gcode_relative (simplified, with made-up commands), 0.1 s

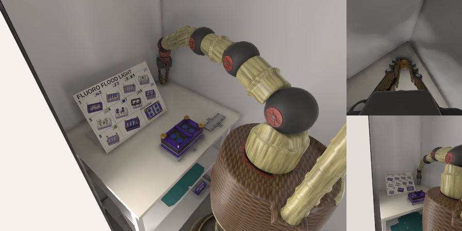R 695 -599 26, 13 -16 -98, -76 -65 0, 24. Base. Camera 166 514 775, 29 -70 -66, -93 -38 0

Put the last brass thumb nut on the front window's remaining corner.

G91 G1 X-2.4 Y3.3 Z9.8 A0.0 B0.0 C1.5 S17.0
